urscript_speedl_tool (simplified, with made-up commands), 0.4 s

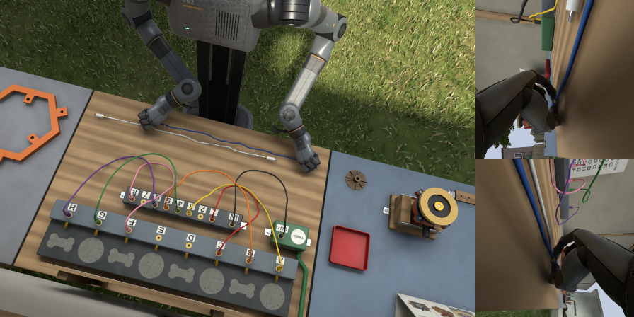R -249 1229 643, -74 65 17, -39 -20 -90, 1, tips 16 33 107, 25 57 109, 6 44 71, -13 40 64. L 402 1230 481, 72 66 -21, 9 22 97, 1, tips 16 -33 106, 25 -57 108, 6 -44 71, -13 -41 63. Base. Camera 1236, 8 92 37, 100 -9 0

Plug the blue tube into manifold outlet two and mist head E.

right: speedl(in_tool([-0.022, 0.021, -0.030, 0.00, 0.00, 0.00]), a=5)
right: rq_move(254)
right: set_thumb([0.000, 0.000, 0.000])
right: set_index([0.000, -0.003, 0.000])
right: set_middle([0.000, 0.000, -0.010])
right: set_ring([0.000, 0.000, -0.009])
left: speedl(in_tool([-0.023, -0.021, -0.033, 0.00, 0.00, 0.00]), a=5)
left: rq_move(255)
left: set_thumb([0.001, -0.005, 0.001])
left: set_index([0.000, 0.007, -0.001])
left: set_middle([0.000, 0.000, -0.009])
left: set_ring([0.000, -0.001, -0.008])
set_base([0.000, 0.000, 0.000])
